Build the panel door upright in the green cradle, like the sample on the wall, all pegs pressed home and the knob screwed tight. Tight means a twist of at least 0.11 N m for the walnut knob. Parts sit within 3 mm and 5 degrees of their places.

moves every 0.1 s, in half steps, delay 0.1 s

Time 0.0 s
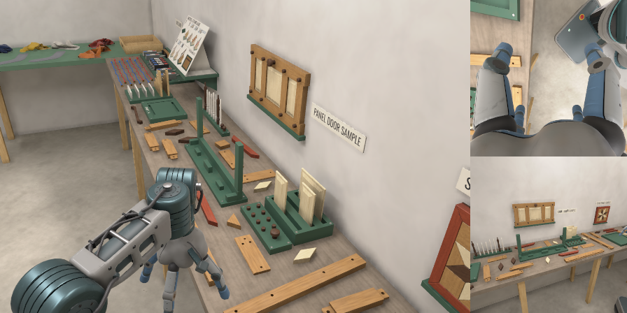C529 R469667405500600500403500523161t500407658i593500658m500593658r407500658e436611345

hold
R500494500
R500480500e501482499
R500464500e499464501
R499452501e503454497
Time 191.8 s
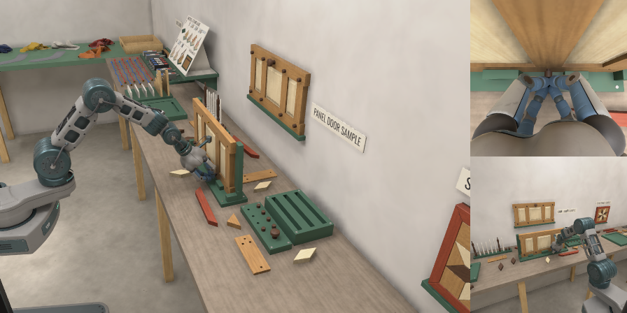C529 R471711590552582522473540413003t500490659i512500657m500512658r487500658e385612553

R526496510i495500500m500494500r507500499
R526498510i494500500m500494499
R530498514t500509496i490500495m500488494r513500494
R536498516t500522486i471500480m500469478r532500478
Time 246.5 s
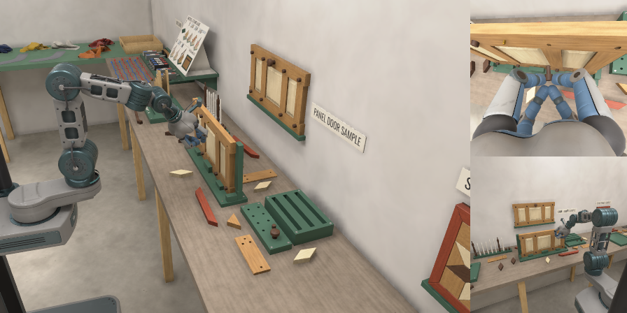C529 R462666584543578545479557421008t500482656i519500656m500509652r490500652e369595535

R533498519
R522500510502502500500t500510495i482501490m500494496r507500496
Rt500505498i489501495m500499500r501500500
Rt500504499i491501496m500502501r498500501
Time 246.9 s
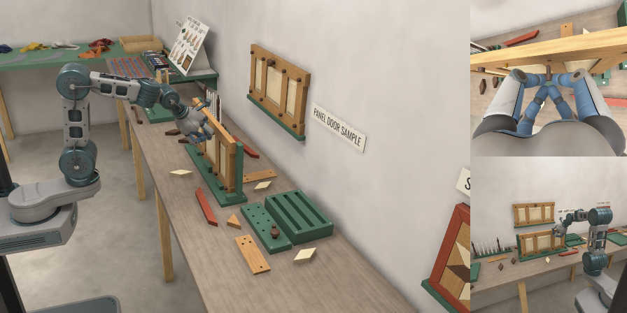C529 R468666589543578545467560427008t500482656i520500656m500509652r490500652e375595537

R498500500500500498500i491501496
Ri490501495
Ri491501496
Rt500506497i491501495
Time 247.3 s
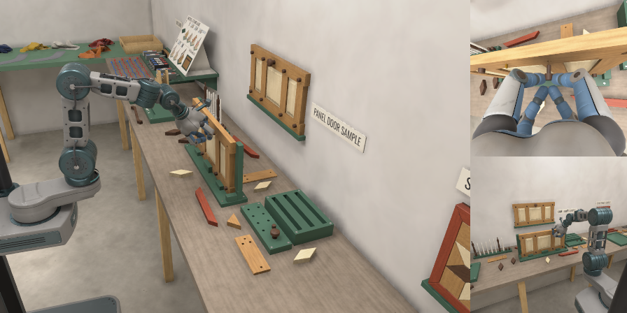C529 R468666589544578545467561428012t500480658i520500657m500511653r487500654e374595537

R506500499500498500500i491501496
R512500502500496500500i491501495
R514500503500496500500i490501496
R509500504i490501496
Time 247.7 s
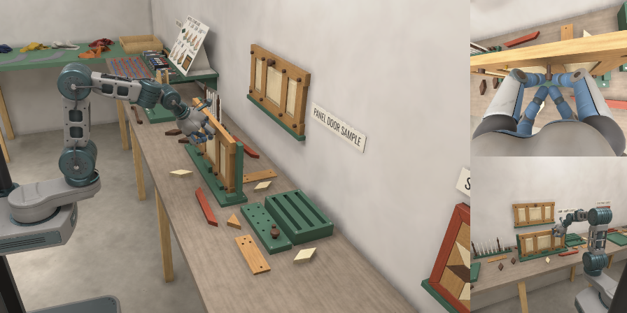C529 R469666589543578546468560427012t500480657i520500656m500511653r487500654e376595537

R506500503i491501496
Ri490501496
Ri490501496
Ri490501496
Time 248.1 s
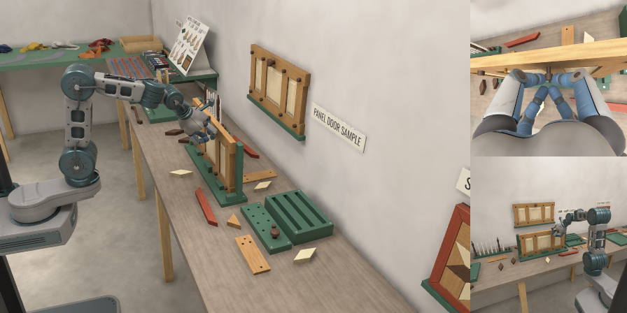C529 R470666590543578546469560427012t500480657i520500657m500511653r487500654e378596537

Ri490501495
R506500503i490501495
R509500504i490501495
R513500505i491501496
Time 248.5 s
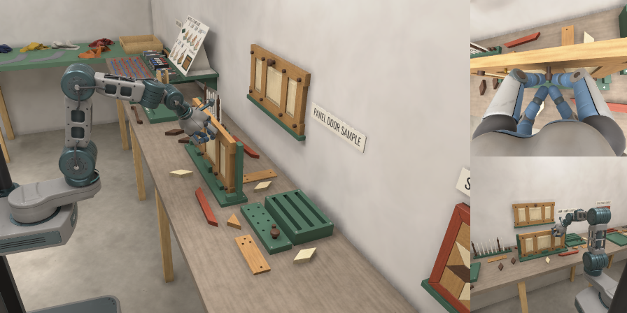C529 R471666590543578546469561427012t500480657i520500657m500511653r487500654e378596538

R515498505t500507497i489501495m500497499r503500498
R513500505t500509496i487501493m500495497r506500497
Rt500510495i484501492m500493496r507500496
Rt500511495i483501491m500492495r509500495
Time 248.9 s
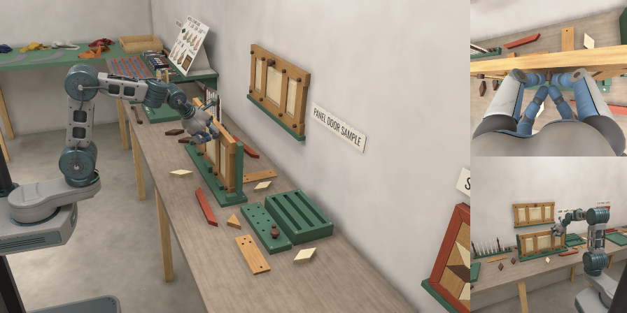C529 R472666591543578546468560427011t500481657i519500656m500510653r488500653e380596538

Rt500512494i481501489m500490494r510500494
Rt500510495i485501492m500492495r508500495
R496500499t500503499i495500498m500498499r502500499
R487500495t500499500i501500500m500502500r498500500
R479500492t500497500i503500500m500504501r496500501
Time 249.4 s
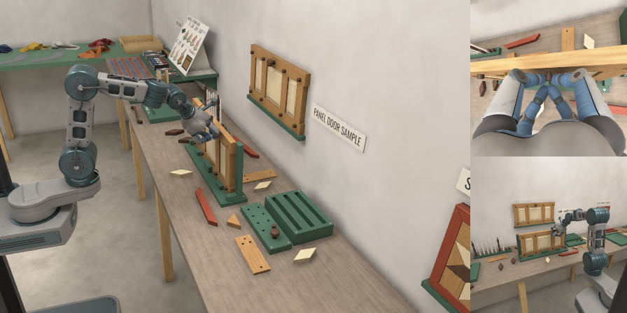C529 R472666591543578546469561427010t500481657i519500656m500509652r489500652e380596538

R479498492t500496499i504500499m500505500r495500500
R487500493i503500499m500504500
Ri502500500m500504500r497500500
R500500500t500498501i501500501m500507503r494500503
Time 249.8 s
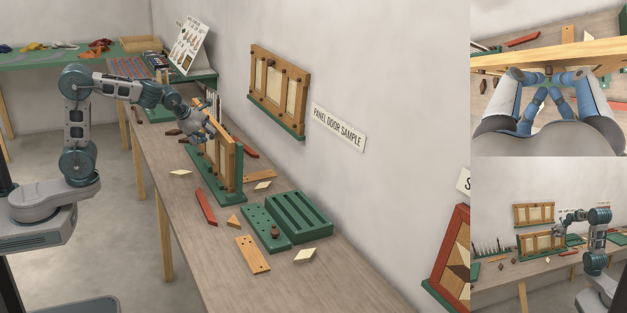C529 R469666589543578546469561427019t500476656i524500656m500514652r484500653e376595537

Rt500498501i501500501m500509504r493500503
Ri502500501m500509504r493500503
Rr494500503
Rt500504500i497500501m500499502r501500502
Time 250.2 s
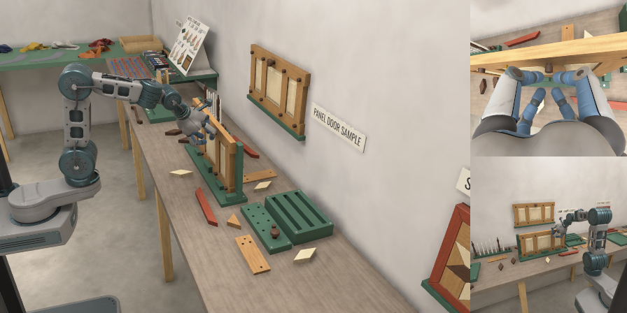C529 R469666589543578546469561427029t500474657i525500657m500522656r478500656e376595537

R504498501500502500500
R506496501t500504500i496500500r504500500
R506496501500502500500t500504500i495500500m500495500r505500500
R506496499t500504500i495500500m500495500r505500500
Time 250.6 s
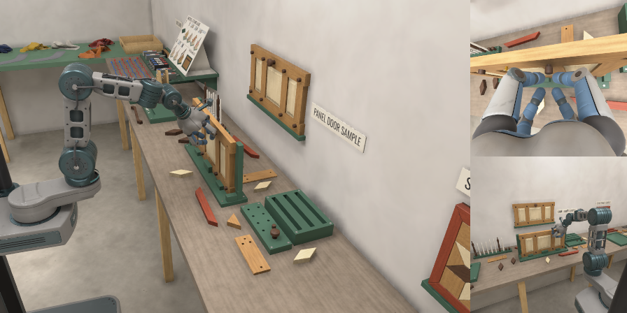C529 R469665590543578546468561427025t500478657i523500658m500522658r478500657e376595537

R504496501500502500500t500504500i495500500m500495500r505500500
R506496501t500504500i495500500m500495500r505500500
R509498504t500504500i495500500m500495500r505500500
R513500505t500504500i495500500m500494500r505500500
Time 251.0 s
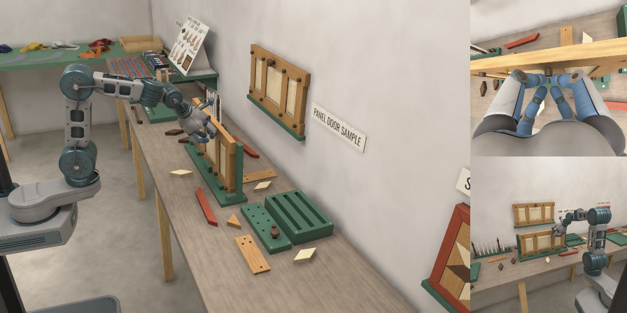C529 R470665590544578545467560427015t500483657i517500657m500516658r484500657e377596538

R515500505t500505500i495500500m500494500r505500500
R519500506t500504501i496500500m500494500r505500500
R523500506t500504501i496500501m500494500r506500500
R527500509t500504500i496500500m500494499r507500499
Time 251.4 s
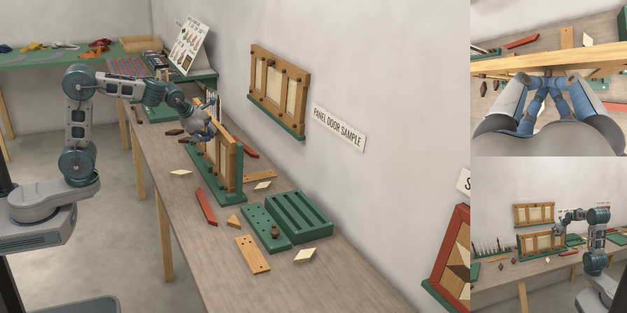C529 R471665590543578545467560427005t500488657i511500657m500512659r488500658e379596538

R532500512t500506500i495500500
R530500512t500508496i489500494m500485492r514500492
R536500513t500521487i470500479m500466476r533500477
R538500515t500532476i456500461m500452458r547500458
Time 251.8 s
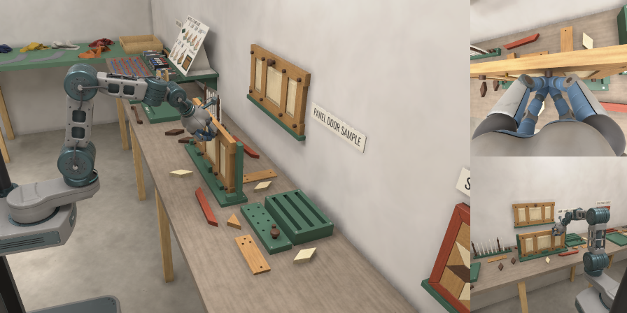C529 R472664590542579545466559427002t500490659i510500658m500511660r489500660e381596539

R538500513t500535473i452500455m500450452r549500453
hold
hold
R521500508t500531476i457500461m500456459r544500460
R504500501t500513489i478500482m500478481r522500481
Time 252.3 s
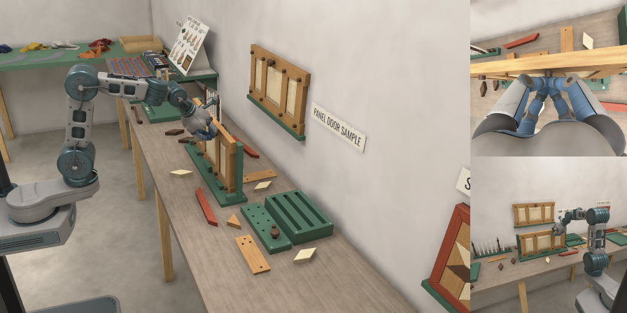C529 R472665591542579545466559427000t500490658i510500658m500508659r491500658e382596539

R480498490t500491498i506500497m500507496r493500496
R457492478499500496500t500481500i518500500m500519499r482500499
R459482458488488486500t500483502
R483474442474476475500
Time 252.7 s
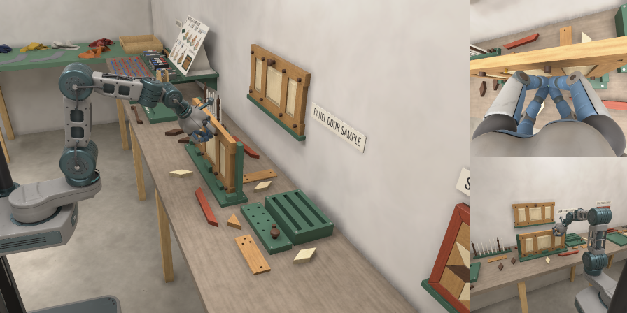C529 R469664588545578545467561427012t500484656i514500655m500514656r486500655e374595537

R517472422458464464500r494500501
R541470412447456455500
R556474411441454454500
R562478410439456458500
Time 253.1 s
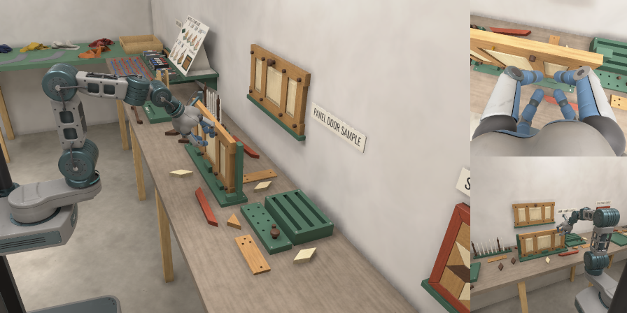C529 R470658572555576536502541409036t500473658i527500657m500527658r473500657e367595533

R566488411434456463500
R567498415431454468500
R568514421430454472500
R571528426427454476500
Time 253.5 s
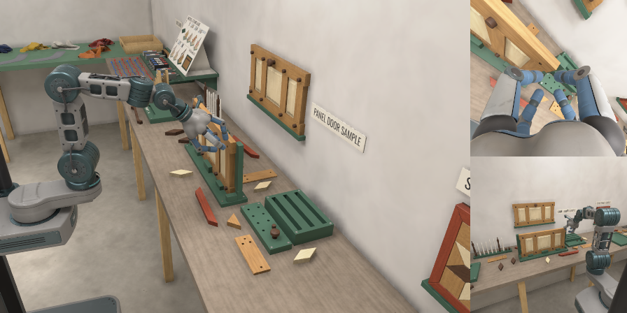C529 R485655553566572521539490409036t500473658i527500657m500528658r473500657e372595530

R572538434426454482500
R573546439425454486500
R574554441425454488500
R572558443423456489500
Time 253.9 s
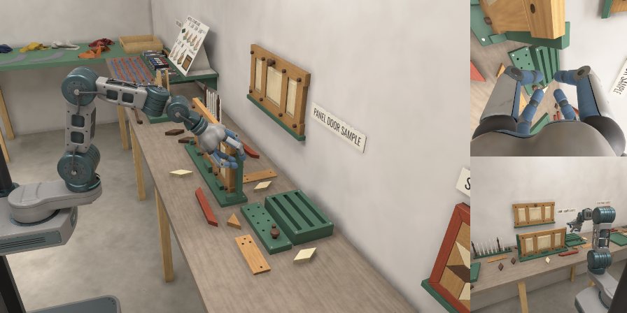C529 R500663538571570506561442446036t500473658i527500657m500528658r473500657e385596528

R571562446422458491500
R569566450424458494500
R566574452423458498500
R564580455425460498500
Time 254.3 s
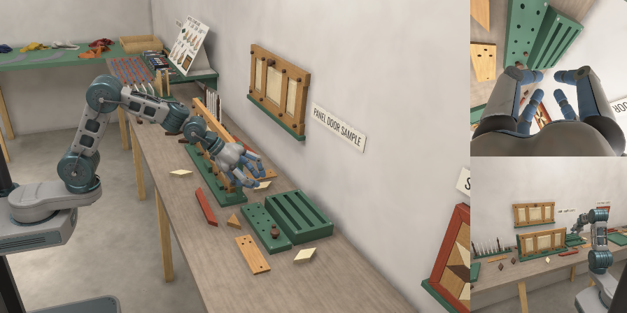C529 R516676525576565491565425507036t500473658i527500657m500528658r473500657e402602528

R558584464437468498500
R546582474453478499500
R534570484473488501500
R522558494490494500500
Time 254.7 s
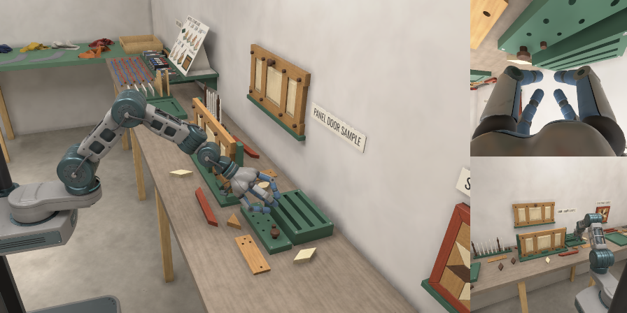C529 R528693516579558481558439554036t500473658i527500657m500528658r473500657e418614528

R515548499
R512540500
R508524500
R502508500
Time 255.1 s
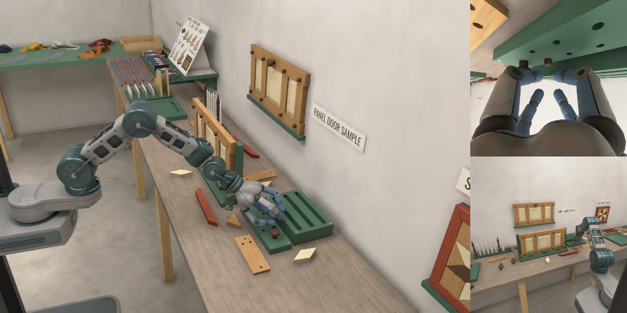C529 R532704515579557480557442559036t500473658i527500657m500528658r473500657e424622528

hold
hold
R498510500
R496520497
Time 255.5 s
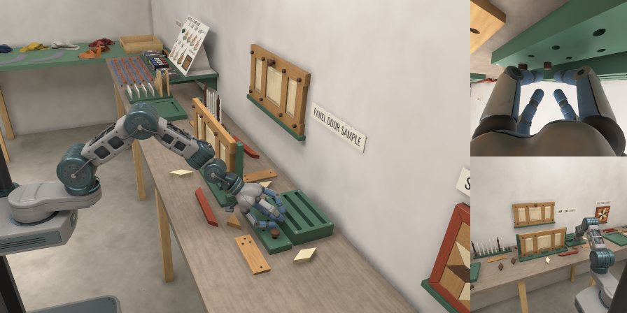C529 R533705515580557480556442559036t500473658i527500657m500528658r473500657e425622528

R498524498
R500520500
R500512500
hold
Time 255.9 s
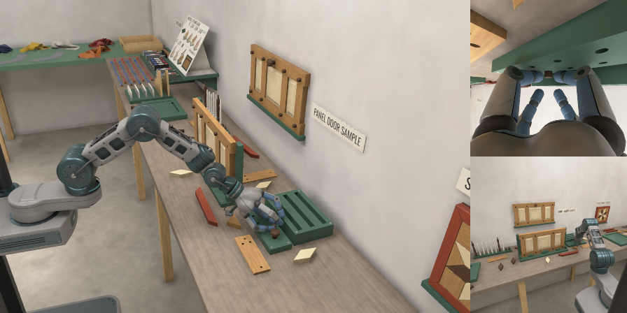C529 R532709515580557480556442558036t500473657i527500657m500528658r473500657e426625528

R500506502500500502500
Ri501500501
Rt500498501i502500501
Rt500503501i496500501m500494500r505500500
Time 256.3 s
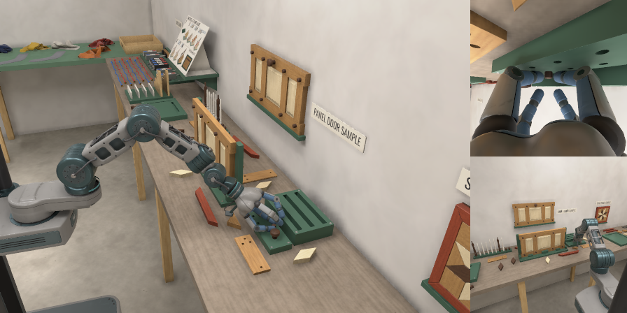C529 R532709515580557480557442559035t500474657i526500657m500528658r473500657e426625528

Rt500504500m500490500
Rt500505500i496500500m500495500
Rt500505500i495500500m500495500r505500500
Rt500499500i500500501m500497500r505500500
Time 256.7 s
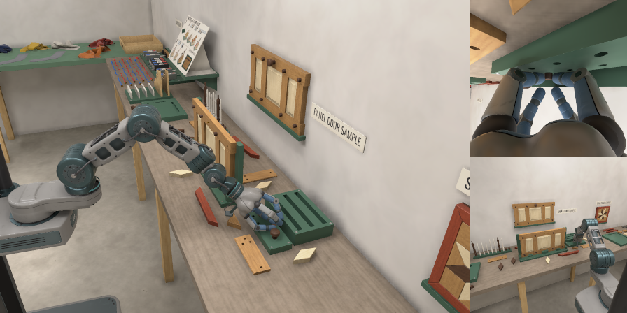C529 R532709515579558480557442559024t500478657i522500657m500521658r477500657e426625528

Rt500501499i499500499m500498499r501500499
Rt500506497i491500496m500491496r508500496
Rt500512495i483500491m500484491r515500492
Rt500515493i478500488m500480488r519500489
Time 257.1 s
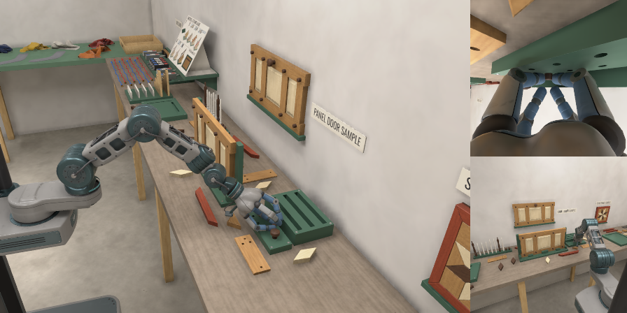C529 R532710515579558480557442559017t500480657i520500657m500515656r483500655e426625528

Rt500509496i486500493m500492496r508500496
R500496498t500504498i492500496m500501500r499500500
R500486500m500501501
R500476500
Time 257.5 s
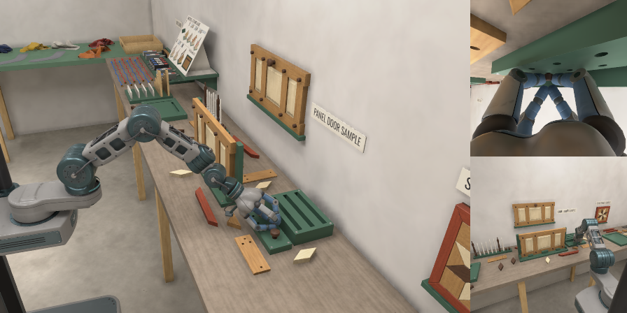C529 R532709515579558480557442559011t500480657i520500657m500510653r488500653e426625528

R500470500t500505498
R500466500
R496462501504504499500
R493456505511508498500
